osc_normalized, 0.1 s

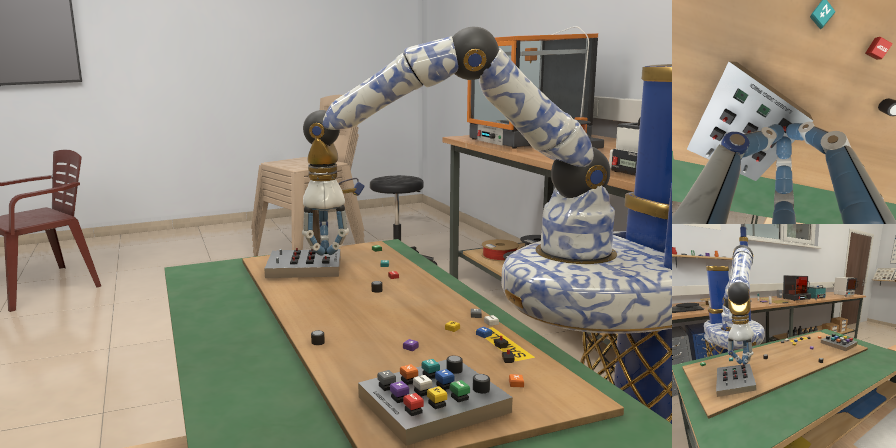R 557 -166 69, 1 -1 -100, 22 98 -1, 5, tips 0 -9 147, 10 6 146, -9 5 147. Base. Camera 892 1092 462, -27 -93 -25, -96 28 -4

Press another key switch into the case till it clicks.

[0.000, 0.000, 0.000, 0.000, 0.000, 0.000, 1.00, 0.000, 0.009, 0.000, -0.011, -0.006, 0.000, 0.006, -0.003, 0.000, 0.000, 0.000, 0.000]
